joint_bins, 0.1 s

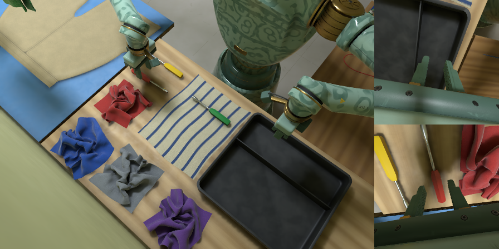R joints 89 46 -80 112 117 -113 7, 488 -197 56, 0 1 -100, 100 8 0, 43. L joints 116 72 -94 127 136 -116 4, 415 308 150, -1 1 -100, -100 1 1, 30. Torso joints 214. Base. Camera 856 305 933, -32 -26 -91, -65 76 1

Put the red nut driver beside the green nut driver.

125 128 128 127 124 130 126 99 128 128 128 128 128 128 128 69 128 128 128 128
